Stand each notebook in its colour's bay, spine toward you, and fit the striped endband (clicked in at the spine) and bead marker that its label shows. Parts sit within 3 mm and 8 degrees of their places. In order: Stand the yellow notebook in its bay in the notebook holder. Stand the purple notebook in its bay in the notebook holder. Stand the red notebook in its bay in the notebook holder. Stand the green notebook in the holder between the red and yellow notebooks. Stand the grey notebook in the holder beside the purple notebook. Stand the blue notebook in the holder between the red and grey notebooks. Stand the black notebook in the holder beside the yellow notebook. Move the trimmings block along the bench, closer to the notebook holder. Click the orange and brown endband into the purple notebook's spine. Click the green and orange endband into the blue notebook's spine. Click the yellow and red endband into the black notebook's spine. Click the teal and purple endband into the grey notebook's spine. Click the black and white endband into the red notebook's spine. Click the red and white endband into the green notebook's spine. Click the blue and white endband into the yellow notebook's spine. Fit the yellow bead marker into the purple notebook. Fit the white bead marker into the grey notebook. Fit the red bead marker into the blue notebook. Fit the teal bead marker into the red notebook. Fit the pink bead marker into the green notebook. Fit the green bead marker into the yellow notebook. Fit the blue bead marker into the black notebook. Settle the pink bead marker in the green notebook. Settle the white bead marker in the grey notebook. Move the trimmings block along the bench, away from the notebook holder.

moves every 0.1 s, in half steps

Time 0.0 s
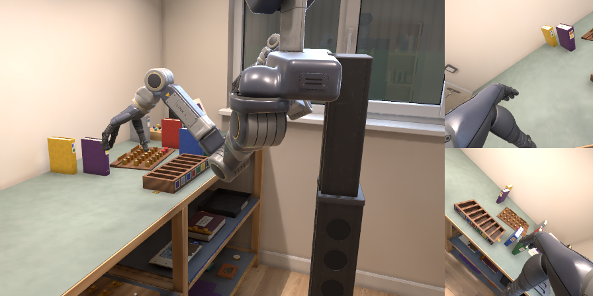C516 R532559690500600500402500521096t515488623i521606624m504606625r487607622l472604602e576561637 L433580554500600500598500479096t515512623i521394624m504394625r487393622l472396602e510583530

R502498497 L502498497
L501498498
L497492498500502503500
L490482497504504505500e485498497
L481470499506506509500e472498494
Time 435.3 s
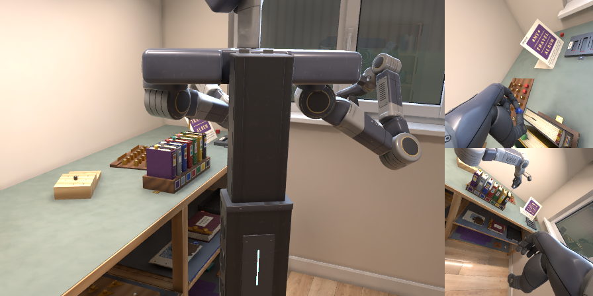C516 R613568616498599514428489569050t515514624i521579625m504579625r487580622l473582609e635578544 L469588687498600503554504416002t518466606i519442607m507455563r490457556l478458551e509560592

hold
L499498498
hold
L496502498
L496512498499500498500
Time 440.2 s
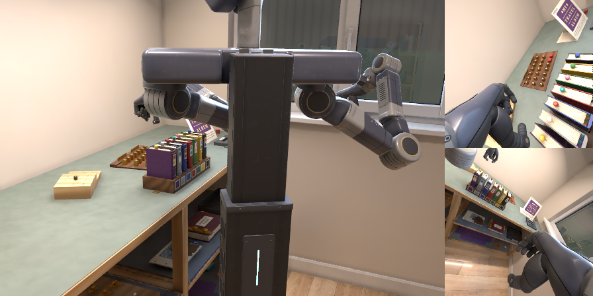C516 R613568616498599514428489569050t515514624i521579625m504579625r487580622l473582609e635578544 L437579631500600500561500421028t516483607i516423608m507457574r490460566l478461559e515564586

L473486456
L485492476
hold
L499500498500498500500
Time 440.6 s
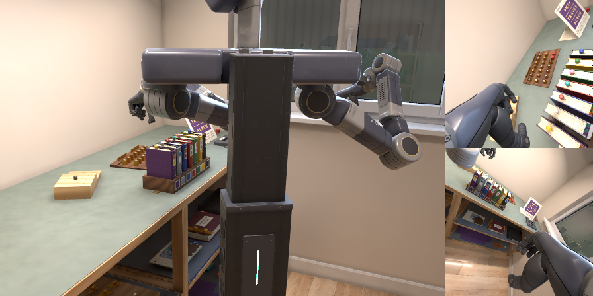C516 R613568616498599514428489569050t515514624i521579625m504579625r487580622l473582609e635578544 L435578626500600500561500421028t516483607i516423608m507457574r490460566l478461559e513563588

L499500498
hold
hold
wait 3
L507504517500498500500t501491500i501508500
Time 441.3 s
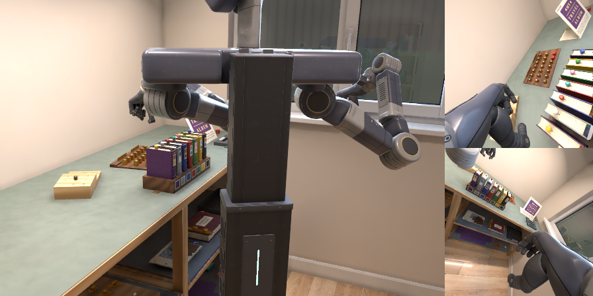C516 R613568616498599514428489569050t515514624i521579625m504579625r487580622l473582609e635578544 L435578627500600500562500422028t516483607i516423608m507457574r490460566l478461559e513563588

L520510537500496500500t501495500i500501500e514504485
L531516556500494500500t501496499i501503499m500500499r500500499l501500499
L541520569500492500500t501497499i501505500m499500500r500500501l501500500
L544522577502490499500t501494500i501505500
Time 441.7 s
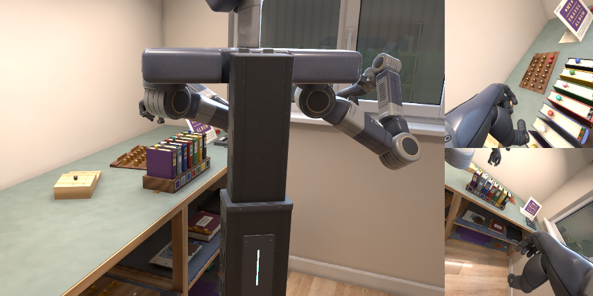C516 R613568616498599514428489569050t515514624i521579625m504579625r487580622l473582609e635578544 L443582641500600500566500425018t517476606i517429607m506457574r490460566l479461559e516565584

L545522579502490499500t500499500i500505500m500500501r500500501l500500501
L546522580500490500500t500499500i500504500
L545522581501492502500t500499500e498498504
L543522580503492500500
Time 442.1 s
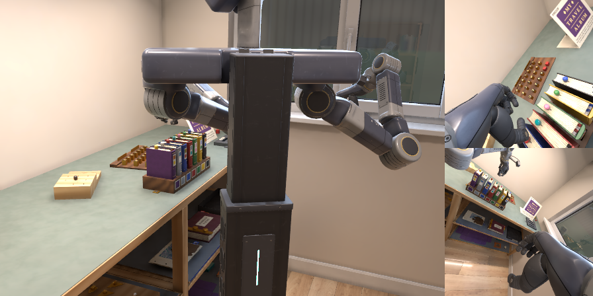C516 R613568616498599514428489569050t515514624i521579625m504579625r487580622l473582609e635578544 L453587659500600499571500429013t517473607i517434608m506457574r490460566l479461560e516566584

L545522579502490499500t500500499
L546520580502490499500t500498499i501504499m500500498r500500498l500500499
L545522581502490499500t500500499i500501500m500499500r500500499l501500500
L544522577502490499500t500497500i500503499m500500499r500500499l500500499
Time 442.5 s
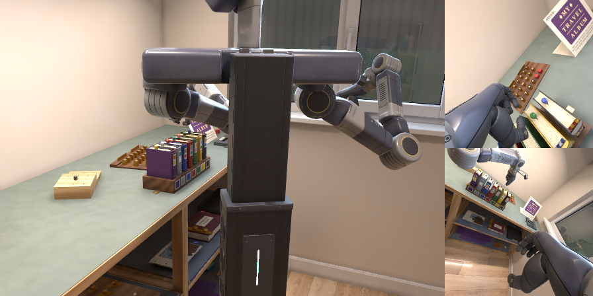C516 R613568616498599514428489569050t515514624i521579625m504579625r487580622l473582609e635578544 L463592677500600499576499435011t517472606i518436607m506456574r490460565l479461559e511565589

L541520569503492500500t500500501i499498501m500500501r500500501l500500501
L528522549503496500500
L516524525502498499500
L506514508
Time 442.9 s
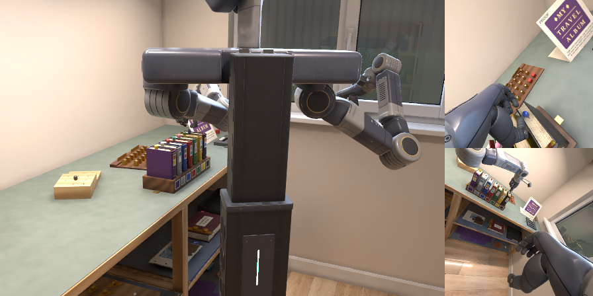C516 R613568616498599514428489569050t515514624i521579625m504579625r487580622l473582609e635578544 L469597687500600500578500438011t517472607i517434608m506457574r490460566l479461560e506562594

hold
hold
hold
hold
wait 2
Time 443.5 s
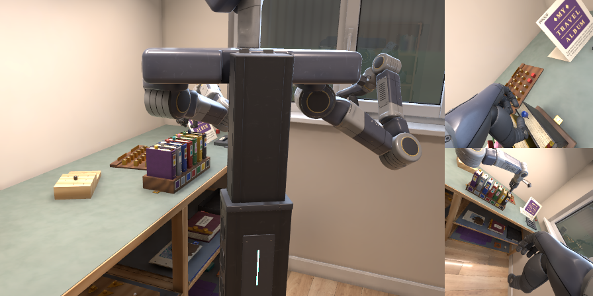C516 R613568616498599514428489569050t515514624i521579625m504579625r487580622l473582609e635578544 L469597687500600500578500438011t517472607i517434608m506457574r490460566l479461560e505563594

L499510498e500498500
L500518497
L500520497
L499518498
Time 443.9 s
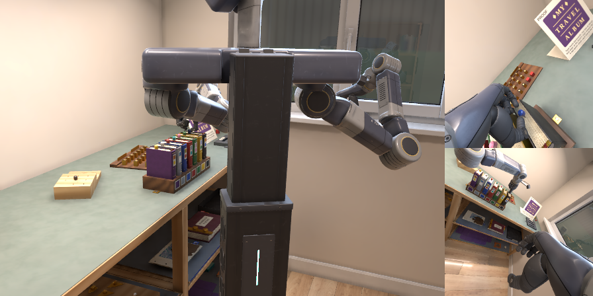C516 R613568616498599514428489569050t515514624i521579625m504579625r487580622l473582609e635578544 L469601687500600500578500438011t517472607i517434608m506457574r490460566l479461560e506563593

L498512497
L498506497
hold
hold
Lt501496500i501505500
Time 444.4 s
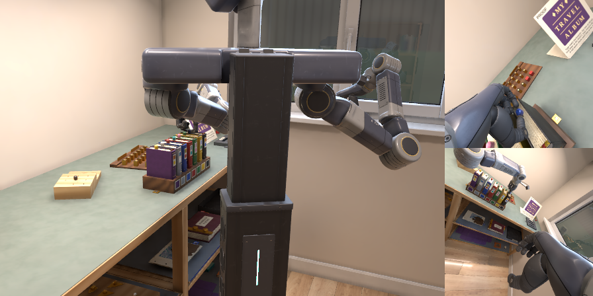C516 R613568616498599514428489569050t515514624i521579625m504579625r487580622l473582609e635578544 L469603687500600500578500438011t517472607i517434608m506457574r490460566l479461560e505564593

Lt501495500
Lt500495500i501506500
Li501506500
Li501506500
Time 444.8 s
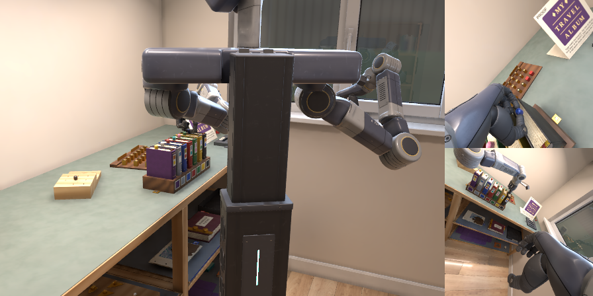C516 R613568616498599514428489569050t515514624i521579625m504579625r487580622l473582609e635578544 L469602687500600500578500438003t518467607i518441608m506457574r490460566l479461560e505564593

Lt500503499i500501499
Lt501500498i500502498m500500499r500500499l500500499
Lt501496497i500503497m500500497r500500497l501500497
Lt501494497i501504497
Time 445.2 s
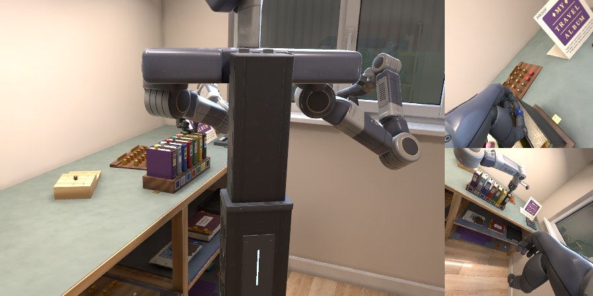C516 R613568616498599514428489569050t515514624i521579625m504579625r487580622l473582609e635578544 L469602687500600500578500438003t518468606i519443607m506457573r490460565l479461559e505564593

Lt500496498m500500497r500500497
Lt500495498i501506498m500500497r500500497l501500497
Lm500500497
Lm500500497r500500497
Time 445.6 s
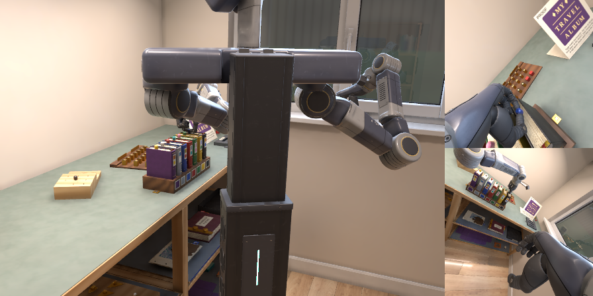C516 R613568616498599514428489569050t515514624i521579625m504579625r487580622l473582609e635578544 L469602687500600500578500438002t518466606i519442608m507456569r490460561l479461555e505564593

Lm500500497r500500497l500500498
L498496497
Lm500500497r500499497l500500498
L502496496
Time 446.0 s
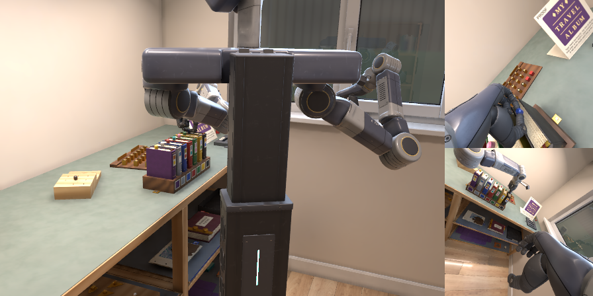C516 R613568616498599514428489569050t515514624i521579625m504579625r487580622l473582609e635578544 L469602687500600500578500438002t518466606i518442608m507456566r491460558l479461553e505564593

hold
L500500497m500499498r499499499l500499499
Lt500497499i501505498m500499499
Lt500499499i500502499r500499500
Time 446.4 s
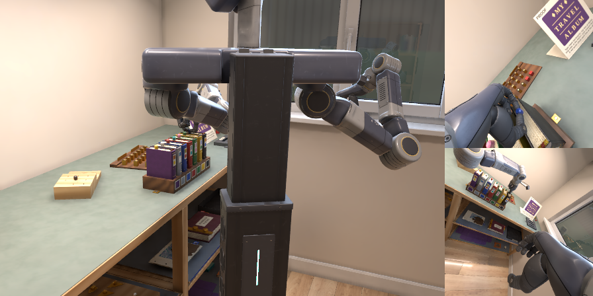C516 R613568616498599514428489569050t515514624i521579625m504579625r487580622l473582609e635578544 L470602687500600500578500438002t518466606i518442608m507456563r490459557l479460552e506564593

L498500497t500501500i500499500m500501501r501501500l500501501
Lt500502500i500498500
Lt500504501i500497499
Lt500505501i500496500
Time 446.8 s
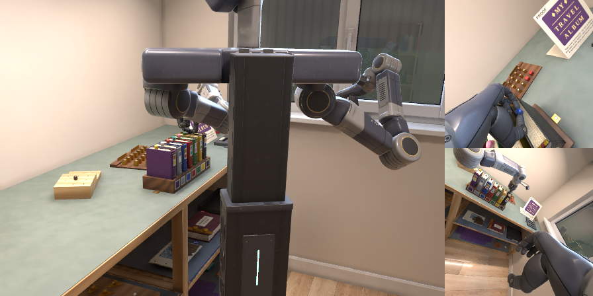C516 R613568616498599514428489569050t515514624i521579625m504579625r487580622l473582609e635578544 L470602687500600500578500438005t518469606i518440608m507457564r491460557l478461553e506565593

Lt500503500i499496500m500500501r500500501
Lt500500499m500500505r499501502l500500503
Lm500500506r499499505
Lm500500506r499500504
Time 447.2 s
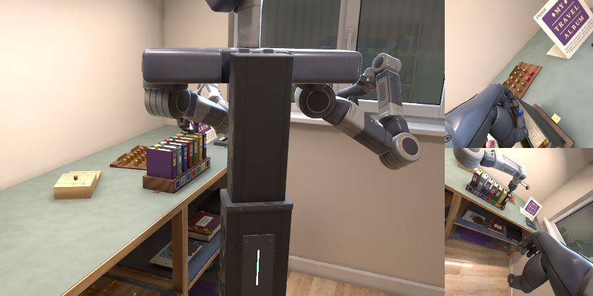C516 R613568616498599514428489569050t515514624i521579625m504579625r487580622l473582609e635578544 L470602686500600500578500438009t518471606i518436608m507457569r490460559l478461555e506565593

Lm500500505r500501503l501500502
Lr500500502
Lr500500502l500500502
L499496496t499501501i500498500m500500501r500500502l500500502
